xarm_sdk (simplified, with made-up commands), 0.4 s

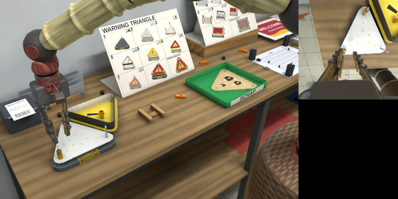R 593 480 123, 0 0 -100, -2 -100 0, 30. Base. Camera -140 688 709, 67 -50 -55, -60 -80 -1
arm.set_servo_cartesian([593.5, 479.6, 123.2, -180.0, 0.2, -1.1])
arm.set_gripper_position(194)
base.move(0.0, 0.0, 0.0)

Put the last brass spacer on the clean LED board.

arm.set_servo_cartesian([638.2, 396.6, 127.1, -180.1, 0.4, -1.1])
base.move(0.1, 0.1, 0.0)
